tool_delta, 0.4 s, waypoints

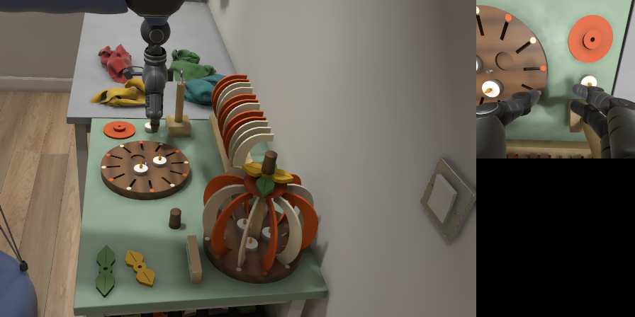R -146 738 1227, 3 100 0, -17 0 99, 52, tips 0 -38 177, 15 37 178, -15 36 178. Base. Camera 830, 8 57 82, 99 -13 0

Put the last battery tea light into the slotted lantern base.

R507574523499503507501t500499500i500500500m500500500 B500500500
